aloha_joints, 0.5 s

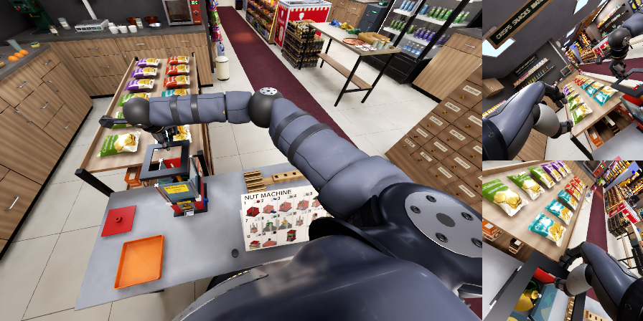R joints 85 7 -89 76 51 -88 88, 619 25 382, -6 2 -100, 95 -30 -7, 21, tips 15 29 124, 23 65 125, 6 65 124, -10 42 56, -22 41 51. L joints -45 70 64 126 98 -41 -9, 459 371 561, 52 -25 -82, -74 35 -57, 35, tips 15 -22 124, 24 -71 125, 7 -71 125, -10 -40 66, -22 -39 59. Torso joints 880. Base. Head -27 52. Camera 117 -33 824, 55 -28 -79, -45 -89 0
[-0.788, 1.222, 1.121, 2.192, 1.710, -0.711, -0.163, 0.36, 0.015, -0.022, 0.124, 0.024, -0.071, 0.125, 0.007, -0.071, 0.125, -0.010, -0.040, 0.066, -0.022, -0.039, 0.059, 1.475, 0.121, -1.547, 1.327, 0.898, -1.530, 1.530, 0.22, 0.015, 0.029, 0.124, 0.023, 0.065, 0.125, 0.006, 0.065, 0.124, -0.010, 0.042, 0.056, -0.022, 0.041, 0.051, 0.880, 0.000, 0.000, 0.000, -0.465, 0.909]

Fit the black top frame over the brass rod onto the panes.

[-0.787, 1.222, 1.121, 2.191, 1.711, -0.711, -0.164, 0.36, 0.015, -0.022, 0.124, 0.024, -0.071, 0.125, 0.007, -0.071, 0.125, -0.010, -0.040, 0.066, -0.021, -0.039, 0.059, 1.373, 0.094, -1.583, 1.222, 0.815, -1.422, 1.517, 0.06, 0.015, 0.040, 0.121, 0.023, 0.058, 0.123, 0.006, 0.061, 0.123, -0.010, 0.042, 0.056, -0.021, 0.041, 0.052, 0.880, 0.000, 0.000, 0.000, -0.464, 0.909]
